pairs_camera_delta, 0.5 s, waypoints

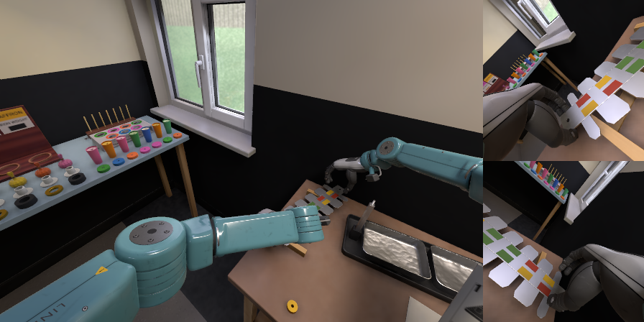R 352 87 706, 0 81 59, -56 -49 67, 51, tips 15 14 124, 24 80 125, 7 80 125. L 82 230 587, 0 80 59, 56 49 -67, 35, tips 16 -21 124, 24 -71 125, 6 -72 125. Base. Head -6 36. Camera 562, 0 -81 -59

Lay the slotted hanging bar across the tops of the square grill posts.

R: position x=+0 y=+0 z=+0 grip=+1 thumb thumb_x=+0 thumb_y=+0 thumb_z=+0 middle middle_x=+0 middle_y=+0 middle_z=+0 | L: position x=-29 y=+11 z=-16 rotation rx=+0.1 ry=+0.1 rz=+0.0 grip=-15 thumb thumb_x=+1 thumb_y=-11 thumb_z=-3 index index_x=-1 index_y=+7 index_z=-1 middle middle_x=+0 middle_y=+6 middle_z=-2
